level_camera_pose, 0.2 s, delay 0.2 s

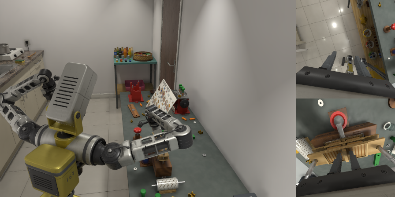R 80 758 1015, 24 97 5, -15 -1 99, 24. L -507 579 1100, 10 96 28, 94 0 -35, 57. Base. Camera 911, 1 43 90, 100 -2 0
R520690504524597505485499599024 L373645525510596528594500465057 B500500500

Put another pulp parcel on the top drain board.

R525683503525597505483499599064
